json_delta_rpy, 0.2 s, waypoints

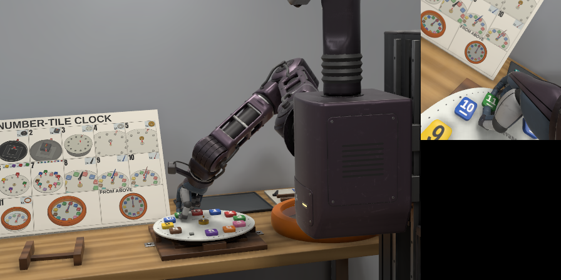R 294 -488 815, 25 3 -97, 11 -99 0, 12, tips 16 22 91, 14 56 92, 6 38 53, -9 36 47, -19 35 42. Base. Camera 391 1105 1276, -11 -98 -17, -99 12 -4

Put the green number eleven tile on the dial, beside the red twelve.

{"arm": {"position": {"x": 0.2, "y": 0.0, "z": -0.8}, "grip": 0.23, "thumb": {"thumb_x": -1.2, "thumb_y": -4.8, "thumb_z": 0.9}, "index": {"index_x": -0.9, "index_y": 3.7, "index_z": -0.1}, "middle": {"middle_x": 0.0, "middle_y": -0.2, "middle_z": 0.3}, "ring": {"ring_x": -0.2, "ring_y": 0.2, "ring_z": -0.1}, "little": {"little_x": 0.9, "little_y": -0.7, "little_z": 0.7}}, "base": {"forward": 0.0, "left": -0.1, "turn_left": 0.0}}
